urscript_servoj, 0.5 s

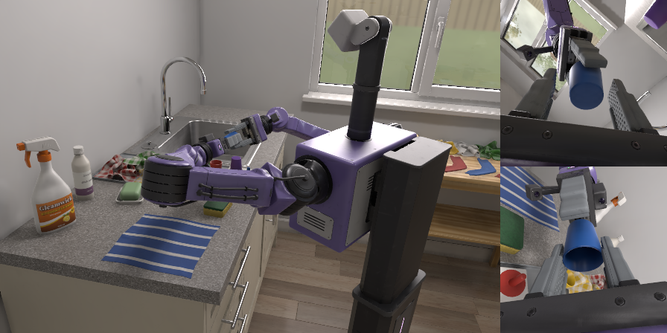R joints 54 38 130 113 97 47 -114, 468 56 1097, 7 99 -14, 44 10 89, 43. L joints 130 67 40 124 44 -40 -86, 457 81 1100, 20 -98 0, 87 17 -45, 66. Torso joints 716. Base. Camera -428 911 1555, 63 -66 -41, -71 -70 4
servoj([0.9396, 0.6650, 2.2624, 1.9736, 1.6979, 0.8144, -1.9854]) # right
rq_move(137) # right
servoj([2.2709, 1.1743, 0.7037, 2.1565, 0.7747, -0.6949, -1.4941]) # left
rq_move(76) # left
set_torso([0.716])
set_base([0.000, 0.000, 0.0000])

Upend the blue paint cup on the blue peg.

servoj([0.9399, 0.6651, 2.2623, 1.9736, 1.6979, 0.8147, -1.9846]) # right
rq_move(144) # right
servoj([2.2698, 1.1741, 0.7038, 2.1553, 0.7750, -0.6963, -1.4940]) # left
rq_move(101) # left
set_base([0.000, 0.000, -0.0001])
